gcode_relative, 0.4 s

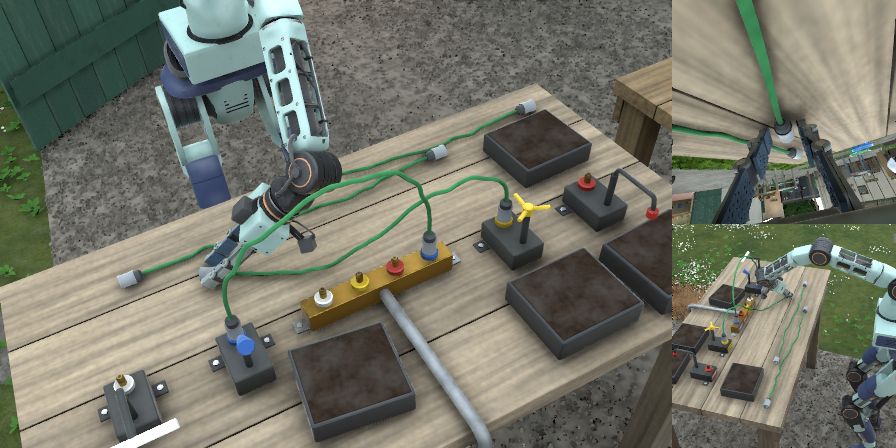R 576 -228 27, -29 -64 -71, 91 -42 0, 40. Base. Camera 1409 -306 900, -66 25 -71, 43 90 -9

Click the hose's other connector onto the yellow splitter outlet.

G91 G1 X0.0 Y0.0 Z0.7 A0.0 B0.0 C0.0 S0.0
